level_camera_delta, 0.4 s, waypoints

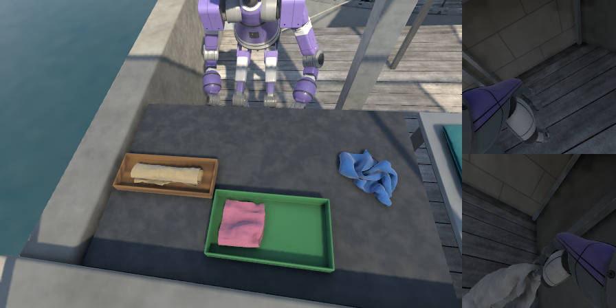R -262 1265 955, -2 100 -3, -46 -4 -88, 0, tips 17 44 122, 21 57 125, 5 55 125, -13 51 121. L 203 1229 823, -12 99 11, 15 -9 98, 39, tips 15 -20 124, 21 -74 125, 4 -74 125, -13 -74 122. Base. Camera 1647, -9 85 52, 99 11 0

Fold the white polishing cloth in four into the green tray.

R500500500t502523488i498483492m500492496r500500500 L500500500500500500501t500500500i500500500 B492492500
